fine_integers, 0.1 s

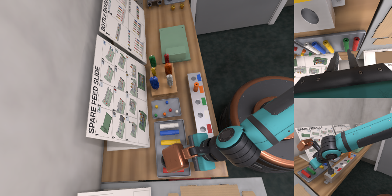R 677 66 65, 61 -20 -77, 19 98 -10, 27. Camera 709 144 731, 3 -46 -89, -94 29 -18
67660,6627,6524,1933,24479,-2076,2708

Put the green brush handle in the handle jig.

68498,7572,6254,3173,24278,-1226,2708
